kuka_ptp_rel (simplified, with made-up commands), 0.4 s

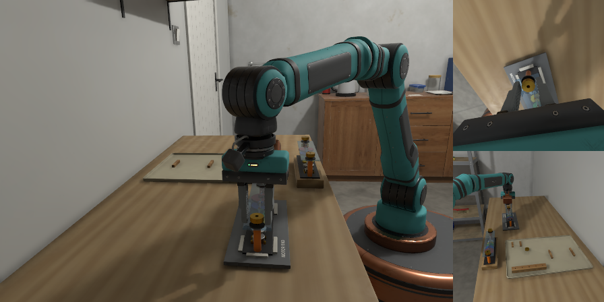R joints -38 30 66 0 83 150, 766 548 885, 0 0 -100, 93 -37 0, 32. Camera 871 1058 1160, -10 -96 -27, -99 12 -5

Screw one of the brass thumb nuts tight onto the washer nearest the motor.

PTP_REL {A1 -0.02, A2 0.04, A3 -0.03, A4 0.02, A5 0.13, A6 -48.10}
